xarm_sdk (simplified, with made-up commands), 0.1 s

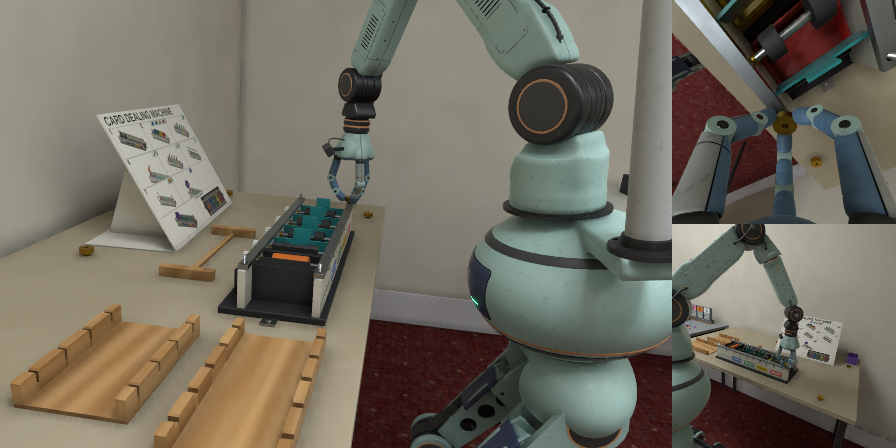R 310 -309 100, 0 -1 -100, 42 -91 0, 20, tips 0 -18 146, 17 9 145, -15 9 146. Base. Camera 222 853 368, 10 -96 -28, -99 -12 7
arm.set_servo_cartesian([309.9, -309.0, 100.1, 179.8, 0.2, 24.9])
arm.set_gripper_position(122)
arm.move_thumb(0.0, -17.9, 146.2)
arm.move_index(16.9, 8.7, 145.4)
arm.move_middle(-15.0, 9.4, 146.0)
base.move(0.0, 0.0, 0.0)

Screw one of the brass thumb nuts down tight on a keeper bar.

arm.set_servo_cartesian([311.3, -309.8, 101.2, 179.5, -0.2, -1.6])
arm.set_gripper_position(32)
arm.move_thumb(0.0, -7.3, 141.9)
arm.move_index(4.7, 3.2, 139.5)
arm.move_middle(-3.2, 1.0, 139.0)
base.move(0.1, -0.2, 0.0)
